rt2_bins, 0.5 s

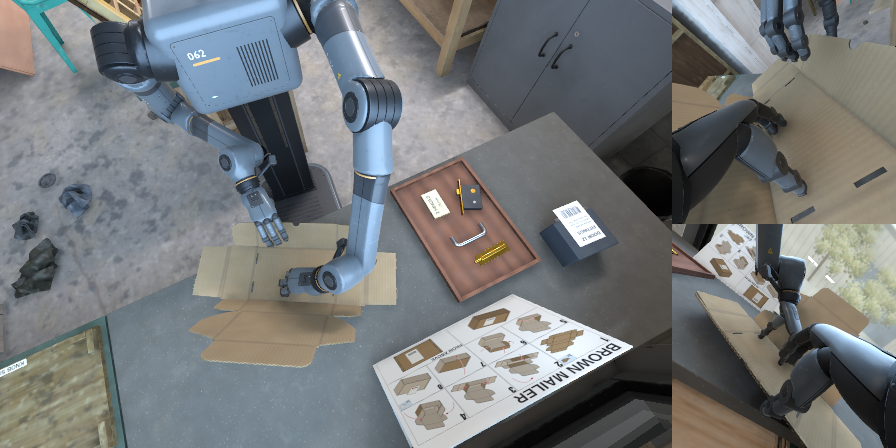R 396 -45 874, 39 7 -92, 91 13 39, 69, tips 18 -3 123, 27 82 125, 6 82 125, -16 82 121. L 552 -13 817, 1 -2 -100, 37 93 -2, 86, tips 16 5 124, 28 -99 125, 6 -96 124, -17 -100 121. Base. Camera 770 68 1690, -38 5 -92, 30 95 -7

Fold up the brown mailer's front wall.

0 144 119 136 128 128 128 229 130 161 123 127 112 125 128 121 126 128 126 128 128 128 128 128 128 128 21 128 128 128 128 128 128 128 128 128 128 128 128 128 128 128
